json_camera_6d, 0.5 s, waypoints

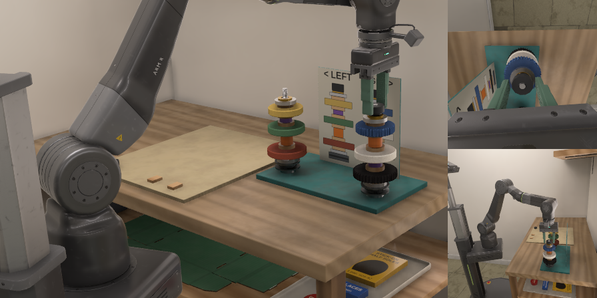R 302 -87 1490, 6 95 32, -65 28 -71, 45. Base. Camera 617, -6 -95 -32
{"arm": {"position": [0.302, -0.087, 1.490], "rotation": [0.759, 0.167, -0.629, -0.648, 0.277, -0.709], "gripper": 0.045}, "base": [0.000, 0.000, 0.000]}

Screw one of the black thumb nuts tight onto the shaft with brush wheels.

{"arm": {"position": [0.301, -0.087, 1.490], "rotation": [0.968, -0.133, 0.214, 0.245, 0.295, -0.924], "gripper": 0.025}, "base": [0.000, 0.000, 0.000]}
